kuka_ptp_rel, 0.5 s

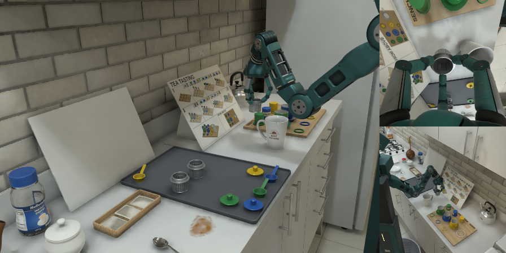R joints 62 38 112 -20 -112 -164, 266 -425 175, 0 -1 -100, 4 100 -1, 44, tips 0 -29 152, 26 15 153, -27 16 153. Torso joints 722. Base. Camera 899 746 539, -27 -90 -34, -95 30 -5

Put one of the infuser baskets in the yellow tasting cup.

PTP_REL {A1 13.69, A2 4.41, A3 -7.64, A4 0.57, A5 3.13, A6 1.19}
GRIP(29.0)
